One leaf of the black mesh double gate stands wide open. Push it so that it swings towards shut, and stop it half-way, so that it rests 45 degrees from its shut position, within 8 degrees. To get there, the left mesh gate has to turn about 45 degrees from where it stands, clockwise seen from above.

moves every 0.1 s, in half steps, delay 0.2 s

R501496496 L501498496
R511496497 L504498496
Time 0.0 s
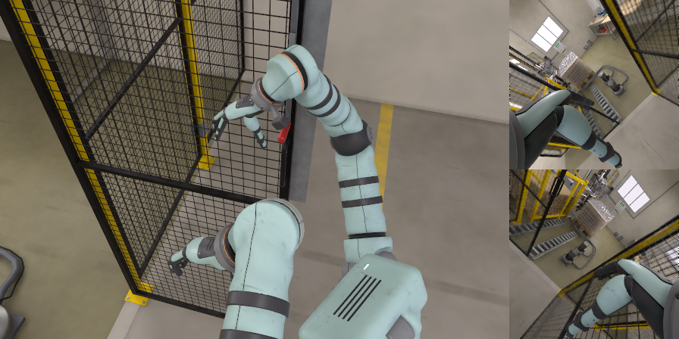C548 R493653410500600500404500528081t513490603i518589604m503590605e555667425 L482652334500600500596500472081t513510603i518411604m503411605e495634257

R527498498501498501500
R551500502501496504500 L508496494
R578500506501496507500 L515496493501502499500
R598502509502496510500 L518498493
R605504513500496514500 L517498491
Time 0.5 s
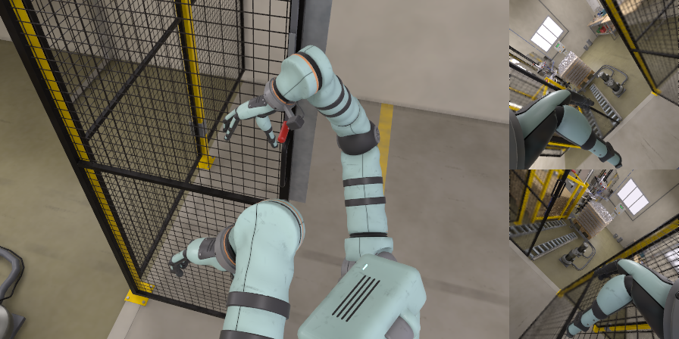C548 R506654412495600501403495526081t513490603i518589604m503590605e563670428 L484652334501600501596499471081t513510603i518411604m503411605e495633257

R606506517497496517500 L517498491501500499500
R603508523495496520500 L515500490501502496500
R601512529492496523500 L514500489
R599512533492496526500 L514498491
R597514539490496527500 L514498491501500499500
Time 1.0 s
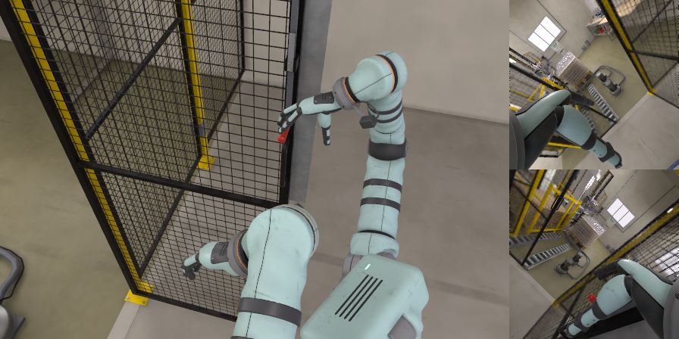C548 R532656418477597497405478523081t513490603i518589604m503590605e583686433 L488653332502600501595498470081t513510603i518411604m503411605e496633255

R592516549489496528500e554576497 L514500491500502497500
R584518560489494528500e547574492 L514500491500502497500
R574520570488492530500e542568488 L514498491
R553522580488492530500e524560493 L514498491501502499500
R528524589489490528500 L514500491501502496500
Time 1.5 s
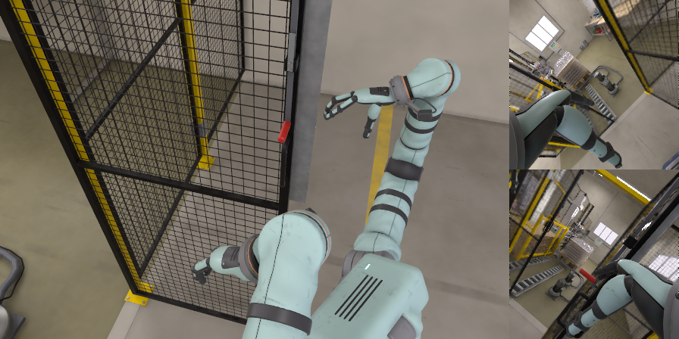C548 R556661433451586485414454521081t513490603i518589604m503590605e597707432 L493653330504600502595497469081t513510603i518411604m503411605e496633253

R492524591490488527500 L510502493
R456524583490486527500 L507500493
R429520564492484526500 L504498493
R414516545495484523500 L501498496
R415512524496484518500 L501498496501502499500
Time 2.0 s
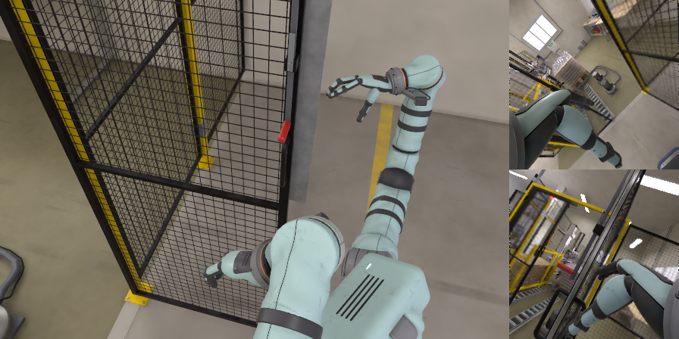C548 R551668456433567469426434516081t513490603i518589604m503590605e589718435 L496653329505600502595495469081t513510603i518411604m503411605e497633252

R427506506496486516500
R446502498499490513500 L500498494
R469498495500494508500
R486498494500496503500
R496498496
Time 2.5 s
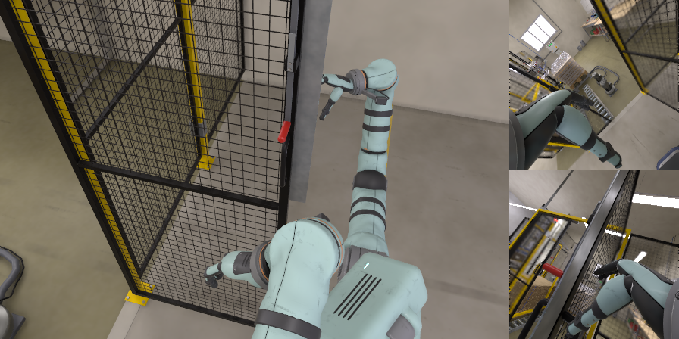C548 R534671459429557458435425509081t513490603i518589604m503590605e578724438 L496653329506600503595495468081t513510603i518411604m503411605e496633251

R500496497
hold
hold
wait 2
R500494494 L500496494
hold
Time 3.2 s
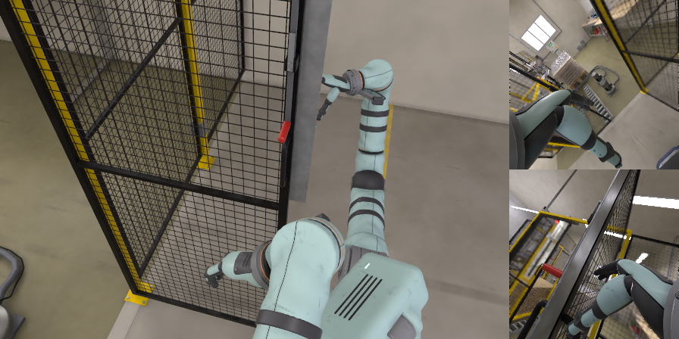C548 R533671459429557458434425509081t513490603i518589604m503590605e577724438 L497653329506600503595495468081t513510603i518411604m503411605e496633252

L500496494
hold
hold
R499496493501498501500
R497496489
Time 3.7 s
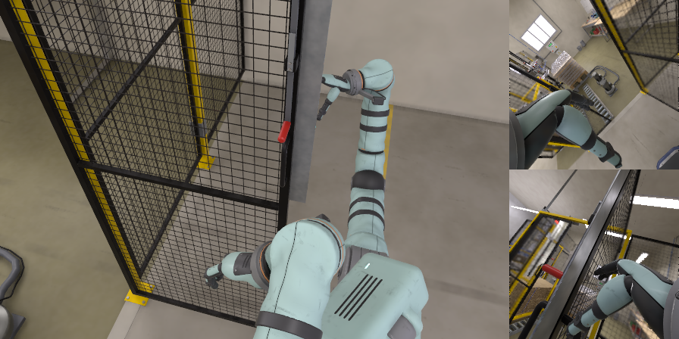C548 R534670459429557458434425509081t513490603i518589604m503590605e577724438 L496653329506600503595495468081t513510603i518411604m503411605e497633251

R494498480501494501500
R491498472503492500500
R488496463506490500500
R484494453507486501500e477510503
R477494438507480501500
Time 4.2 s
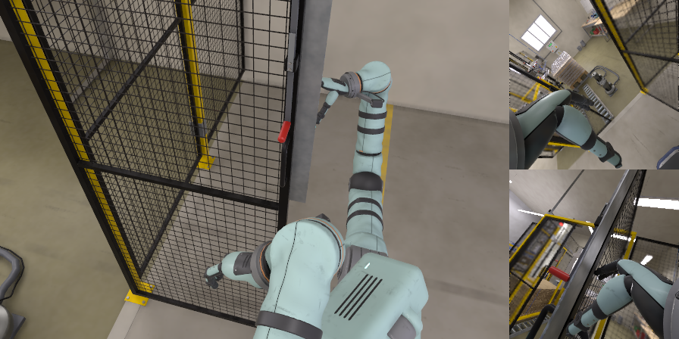C548 R532670454431557456435424503081t513490603i515589604m503590605e575726438 L497653329506600502595495468081t513510603i518411604m503411605e497633251

R469494423507478501500
R461494411510476501500
R457494404511474503500i503500500
R454494404510474504500i504500500
R450496409509474503500i504500500e439512499
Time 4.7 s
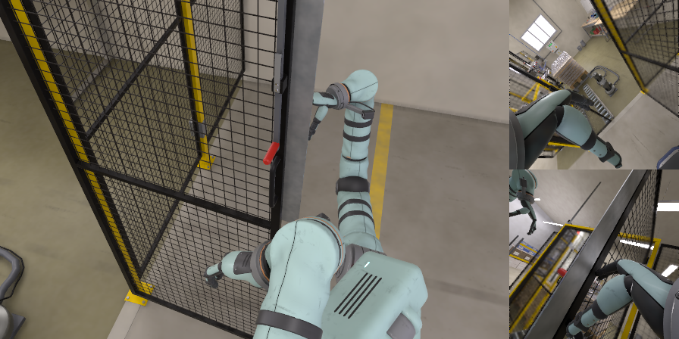C548 R523670433440561447437424484081t513490603i516589604m503590605e565730439 L496653328506600503595495468081t513510603i518411604m503411605e497633251

R447496411509476503500e435508498
R445496413507478504500
R442496413507480504500
R440494413506482503500i500501500
R437494413506484503500e436496491
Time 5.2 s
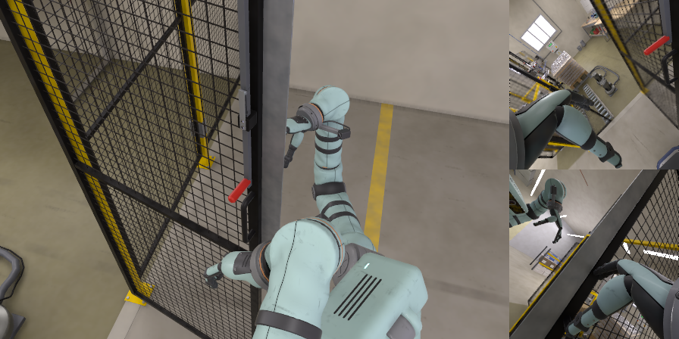C548 R506670406452564440445425463081t513490603i519588604m503590605e549731439 L496653329506600502595495468081t513510603i518411604m503411605e497633251

R434496416504484504500i499501500
R431496419504486504500
R428496422504488504500
R428496424503488503500
R427496426503490503500m500502500e435488475
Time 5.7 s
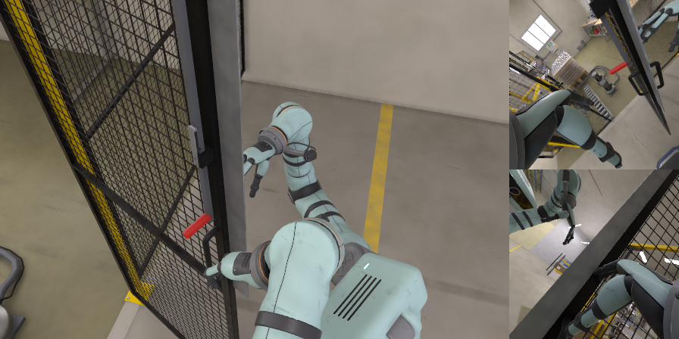C548 R489669386459566438452426453081t513490603i518589604m503588605e531728436 L496653329506600502595495468081t513510603i518411604m503411605e497633251

R423496430503492503500m500503500e432490470
R421496432503494503500
R424498437501496504500
R429498444500496503500m500503499
R436496451501498501500
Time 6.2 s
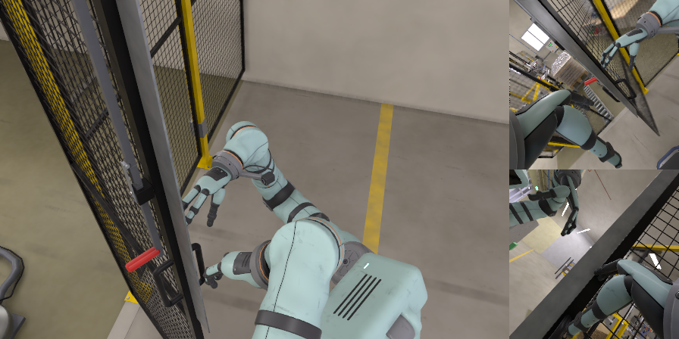C548 R466669366463568436459427446081t513490603i518589604m503590606e514723428 L496653329506600502595495468081t513510603i518411604m503411605e497633251

R440496458501500501500m500501500
R446498464500500503500
R452498469500500503500m500499500 L503498497
R459498474m500499500
R466498478
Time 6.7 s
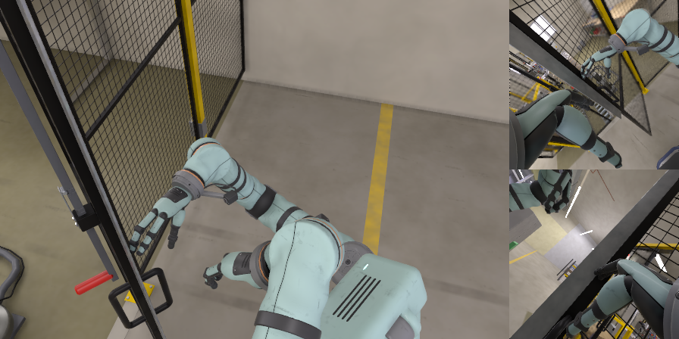C548 R452669356464568436460427444081t513490603i518589604m504590605e503719420 L496653329506600502595495468081t513510603i518411604m503411605e497633252

R473498482
R480498486
R487496487
R491496492
hold
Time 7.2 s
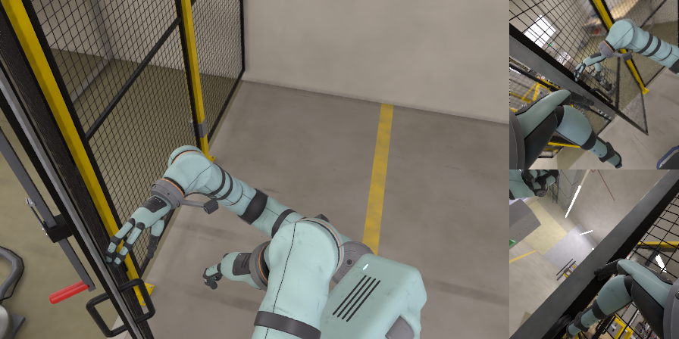C548 R445669352464568436460427445081t513490603i518589604m504589605e499718416 L496653329506600503595495468081t513510603i518411604m503411605e497633252

Rm499501500
hold
hold
Rm500501500
hold
R503498497
Rm500501500
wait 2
R513496513
R524496529
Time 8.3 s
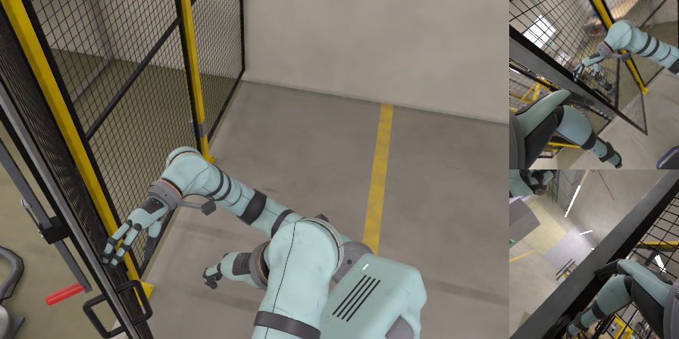C548 R444669352464568436460427445081t513490603i518589604m504590605e499718416 L496653329506600503595495468081t513510603i518411604m503411605e497633252

R537498551e526510525
R547498569e536514532
R550496574
R550496572
R543498559
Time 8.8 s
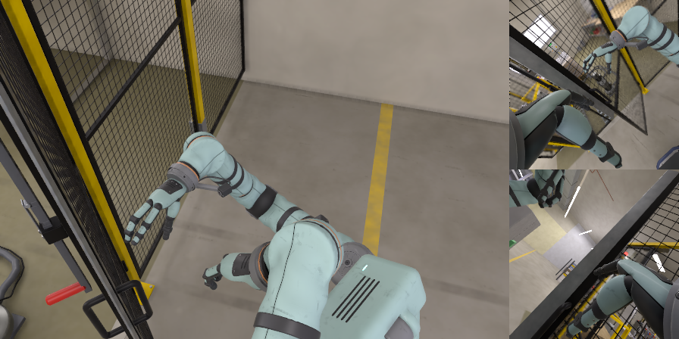C548 R454669367463568436460426445081t513490603i518589604m504590605e508721424 L496653329506600503595495468081t513510603i518411604m503411605e497633252

R532496542
R520496525501498499500
R511496511
R506498503
hold
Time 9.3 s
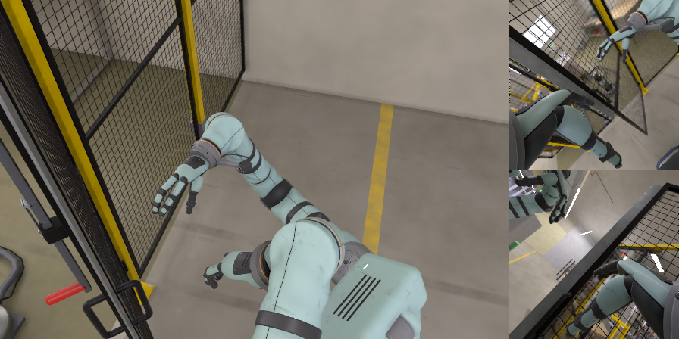C548 R462669379464568436460427445081t513490603i518589604m504590605e515721429 L496653329506600503595495468081t513510603i518411604m503411605e497633251

hold
hold
hold
hold
hold
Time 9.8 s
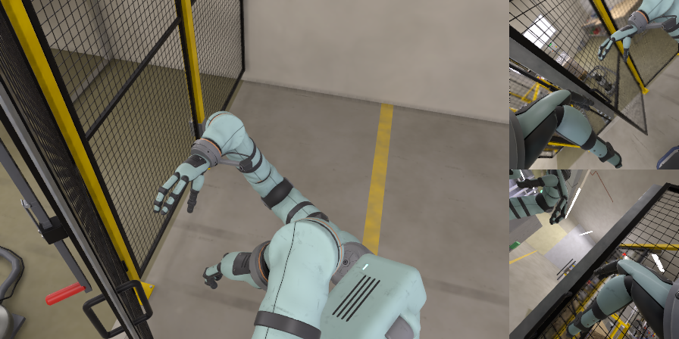C548 R462669379464568436460427445081t513490603i518589604m504590605e516721430 L496653329506600503594495468081t513510603i518411604m503411605e497633252

hold
hold
hold
hold
hold
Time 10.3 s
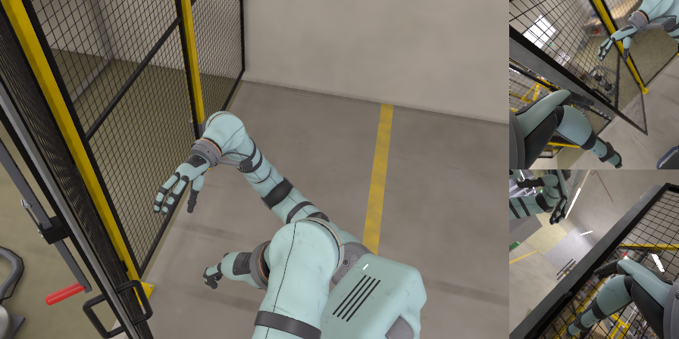C548 R462669379464568436460427445081t513490603i518589604m504590605e516721430 L496653329506600503594495468081t513510603i518411604m503411605e497633252

done
